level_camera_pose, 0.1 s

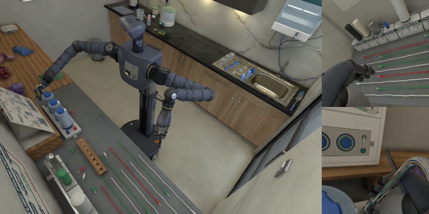R -837 1121 1015, 9 95 -28, -98 4 -18, 10, tips 15 34 124, 24 58 125, 7 59 125, -10 43 56, -22 42 51. L 82 868 610, 0 100 0, 27 0 96, 96, tips 15 12 123, 21 -106 124, 4 -106 125, -13 -107 122, -28 -104 102. Base. Camera 2079, 8 74 67, 99 -11 0
R291780504509595472402504482010t500500500i500500500m500500500r500500500l500500500 L521717403500600500527500596096t500500500i500500500m500500500r500500500l500500500 B500500500

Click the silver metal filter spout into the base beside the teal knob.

R291781504509595472402504482000t502515495i498492497m499491496r500499501
